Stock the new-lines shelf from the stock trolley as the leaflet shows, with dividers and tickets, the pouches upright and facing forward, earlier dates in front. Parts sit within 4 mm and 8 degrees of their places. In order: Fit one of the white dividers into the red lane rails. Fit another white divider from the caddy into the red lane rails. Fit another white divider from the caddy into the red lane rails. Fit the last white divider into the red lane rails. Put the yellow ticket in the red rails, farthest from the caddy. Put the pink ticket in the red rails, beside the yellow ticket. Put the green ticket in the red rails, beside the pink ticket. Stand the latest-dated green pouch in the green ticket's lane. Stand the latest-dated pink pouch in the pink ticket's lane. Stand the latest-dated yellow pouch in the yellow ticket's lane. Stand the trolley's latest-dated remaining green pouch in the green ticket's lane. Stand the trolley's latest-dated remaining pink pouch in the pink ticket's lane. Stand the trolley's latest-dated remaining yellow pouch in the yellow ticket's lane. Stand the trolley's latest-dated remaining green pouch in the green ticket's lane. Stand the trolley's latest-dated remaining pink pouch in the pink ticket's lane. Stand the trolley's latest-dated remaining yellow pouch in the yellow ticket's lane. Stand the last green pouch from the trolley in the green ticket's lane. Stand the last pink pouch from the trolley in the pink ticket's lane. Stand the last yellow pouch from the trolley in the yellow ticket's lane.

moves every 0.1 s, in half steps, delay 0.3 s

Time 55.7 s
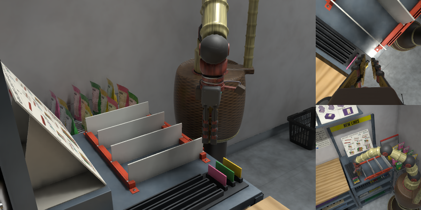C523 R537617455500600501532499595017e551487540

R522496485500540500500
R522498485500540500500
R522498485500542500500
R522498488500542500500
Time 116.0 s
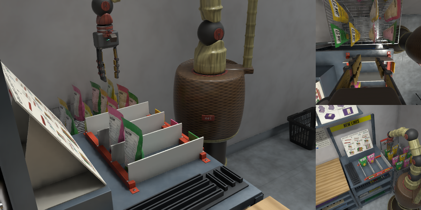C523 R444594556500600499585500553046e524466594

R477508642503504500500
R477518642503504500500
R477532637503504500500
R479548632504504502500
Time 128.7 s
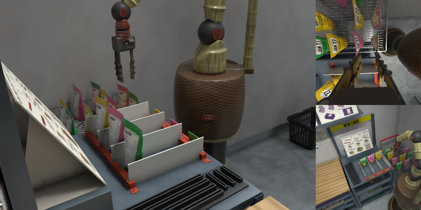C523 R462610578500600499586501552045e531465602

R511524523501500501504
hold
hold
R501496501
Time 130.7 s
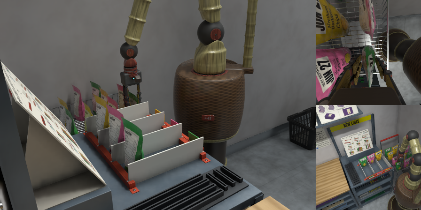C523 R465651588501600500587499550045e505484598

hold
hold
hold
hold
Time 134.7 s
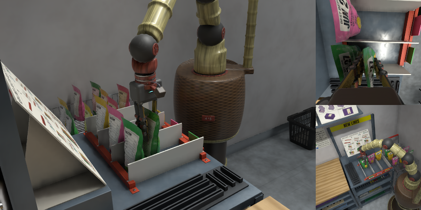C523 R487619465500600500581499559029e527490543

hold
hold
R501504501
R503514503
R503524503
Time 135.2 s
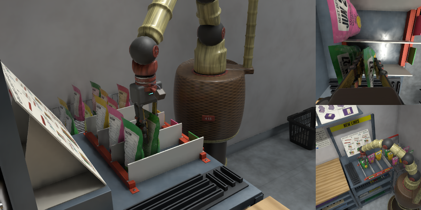C523 R487619465500600500581500559029e527490543

R501526501
R501520501
R500510503
R503502503
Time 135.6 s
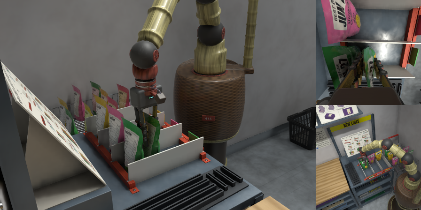C523 R487624465500600500581500559029e526492542

R503500503500500500513
hold
hold
hold
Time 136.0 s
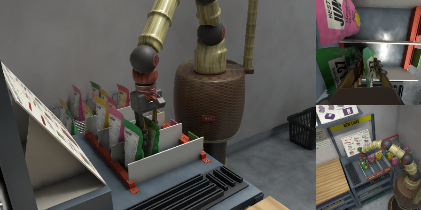C523 R487626465500600500581500559028e525493541

hold
hold
hold
hold
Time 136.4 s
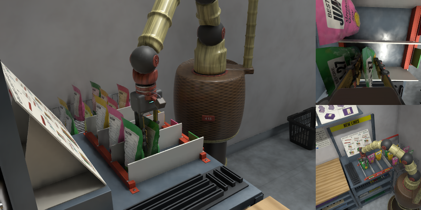C523 R487626465500600500581500559041e525493541

hold
hold
R501492501
R501474501
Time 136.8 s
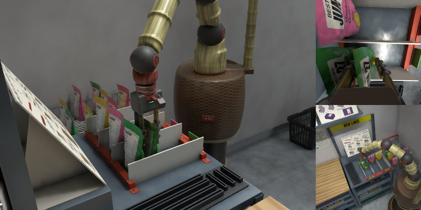C523 R487626465500600500581500559042e525493541

R501448501499500501504
R503412503
R501386507
R494372525
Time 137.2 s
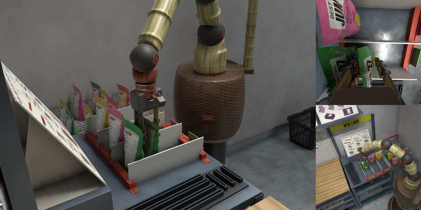C523 R487621465500600500581500559042e526490543

R483382549
R467422585
R452464613
R446492630
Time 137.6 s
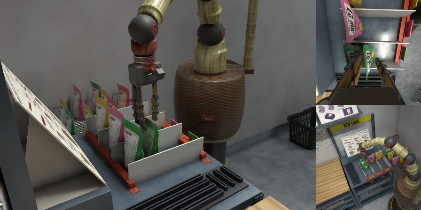C523 R486599469499600499581501559046e530479553

R445498631501502499500
R446500633
R446502633503502500500
R449510633
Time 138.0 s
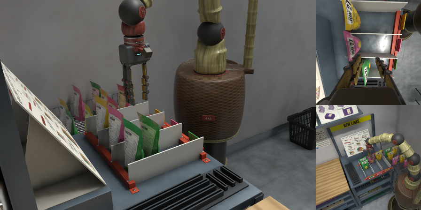C523 R474594496500600498581501558046e529472568

R449520630
R450534629
R449544627
R451552623501502501500
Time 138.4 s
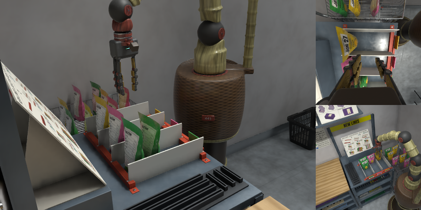C523 R464596519500600499582500558046e528468580

R451558620501502501496
R452560622
R454558620
R455556616503502503500
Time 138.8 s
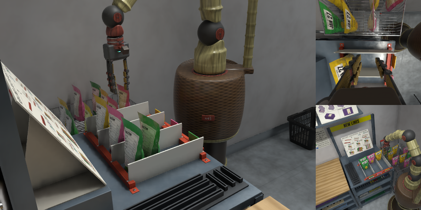C523 R453608547501600499582500557046e522469587

R458552608503502503510
R467540585501502501503
R478528559
R489512529
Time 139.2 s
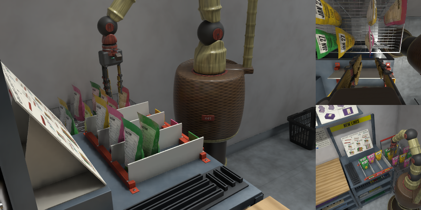C523 R444618567500600499583500556042e513473594

hold
R503498503
hold
hold
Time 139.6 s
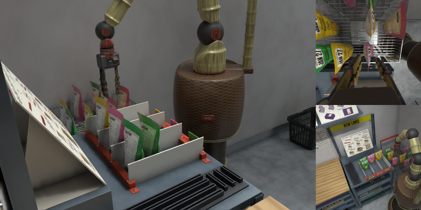C523 R441622574500600499583500556046e510475596

hold
hold
hold
R503516500
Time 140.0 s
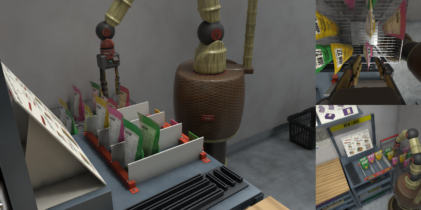C523 R441622574500600499583500556046e510475596

R503538500
R501560501
R499568501
R501574501
R504574502
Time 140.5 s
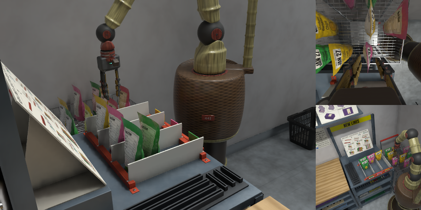C523 R441629574500600500583500556046e505479594

R501564501
R504556502
R501544501
R501534501501500501481
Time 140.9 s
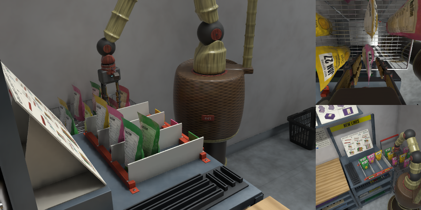C523 R441643574501600500583500556046e497488592

R503518503
hold
R503498500
hold
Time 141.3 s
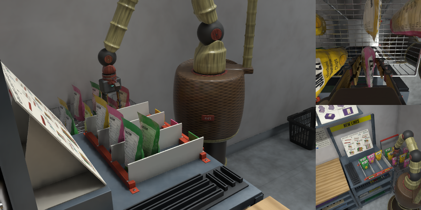C523 R441652574500600500583499556046e493493590

hold
R501496501
hold
R503492503
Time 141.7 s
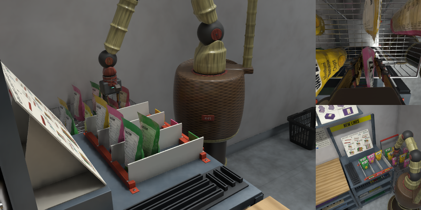C523 R441653574500600500583500556029e493493590

R503474503
R501446501
R500410500
R503382500
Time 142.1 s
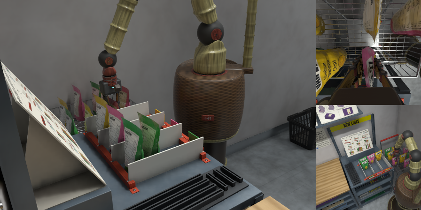C523 R441651574500600500583500556028e493492590

R503362500
R504356502
R501354499
R505358490
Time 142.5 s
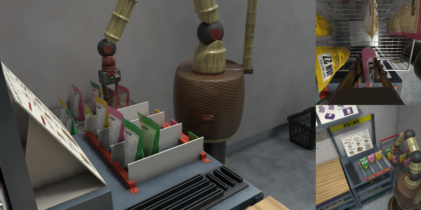C523 R441634574499600500583500556028e505479594

R514372462
R528394430
R540432397500498497500
R547466377
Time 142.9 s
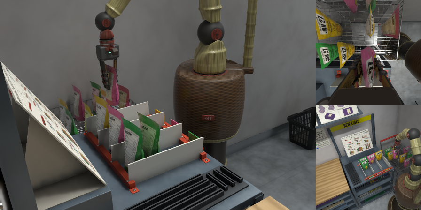C523 R442603571499600500583501556028e521468598

R550490369499498499500
R548494367
R551496370499498499500
R552496369
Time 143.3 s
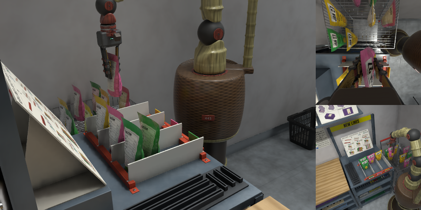C523 R451594548500600501582500557028e526466591

R551496367497498500500
R550498366497498500500
R550500366
R548508373497498500500
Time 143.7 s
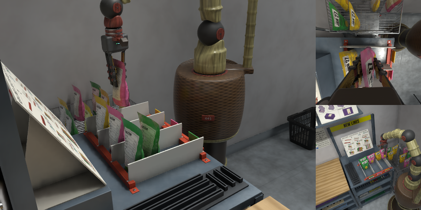C523 R460594521500600501582499558028e527468580

R540536399
R529566432
R515588467
R506590489
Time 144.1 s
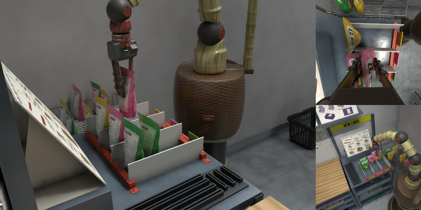C523 R469597496499600501581500559028e526473567

R501578501
R500558503
R501530501
hold
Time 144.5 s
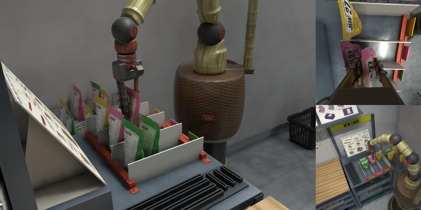C523 R471615491500600501581500559028e522481559

R504498502
hold
hold
hold
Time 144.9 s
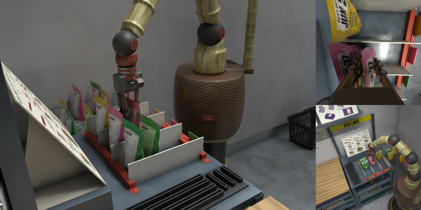C523 R471619491500600500581500559028e521483558

R501496501
R501496501
R501496501
hold
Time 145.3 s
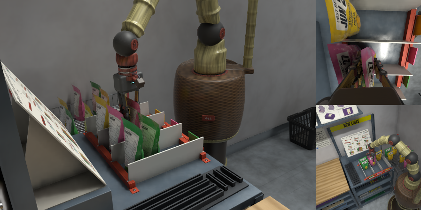C523 R471619491500600500581500559028e521483557

R501496501
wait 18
R501506504
R501516504
R501524504
R501522501
R501518501
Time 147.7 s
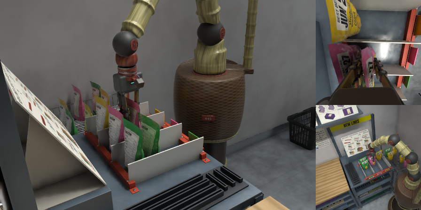C523 R471621492500600500581500559028e520484557

R501510501
R501502501
R503500503500500500514
hold
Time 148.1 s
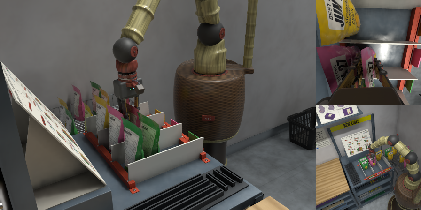C523 R471625492500600500581500559028e519486555

hold
hold
hold
hold
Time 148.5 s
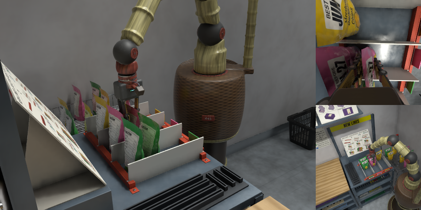C523 R471626492500600500581500559028e518486555

hold
hold
hold
hold
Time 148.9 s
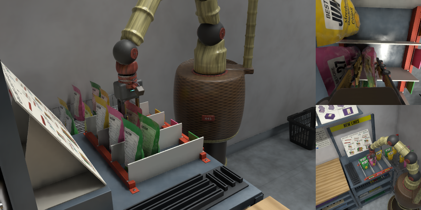C523 R471626492500600500581500559042e518486555

hold
hold
hold
hold
